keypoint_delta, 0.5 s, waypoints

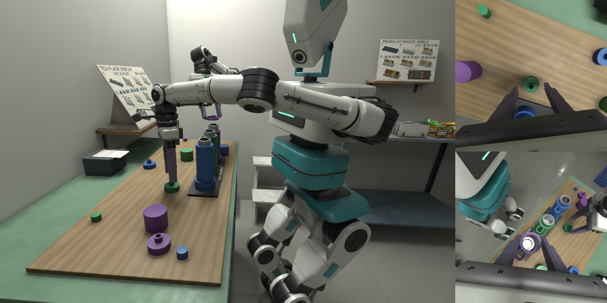R -60 161 894, 22 88 -42, -87 -2 -49, 56. L -183 322 673, 1 100 0, -40 0 92, 70. Base. Camera 394, 1 33 94, 100 -2 0

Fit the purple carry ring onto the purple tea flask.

R502517504499499504517501506 L500499499500500501499501501 B500500500
